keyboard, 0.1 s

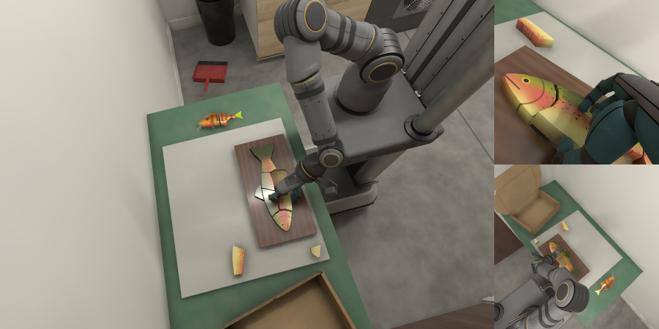R 58 794 214, -5 96 -27, -99 -9 -14, 22, tips 14 16 91, 14 63 92, 5 38 53. Base. Camera 838, -6 92 39, 100 7 0

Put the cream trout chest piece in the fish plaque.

> f2 x15
